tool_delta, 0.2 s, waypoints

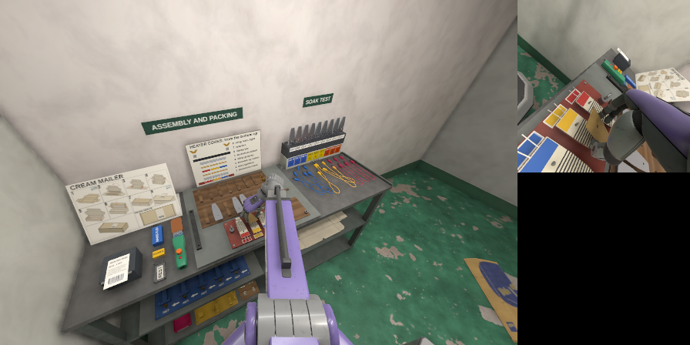R -37 743 569, -6 100 6, -92 -4 -40, 39, tips 15 19 122, 24 73 123, 6 73 123, -8 31 76, -18 32 69. Base. Camera 1618, 0 62 78, 100 0 0

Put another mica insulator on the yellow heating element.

R524497502500500500497t500502500i500499500m500500500r500500499l500500501 B500500500
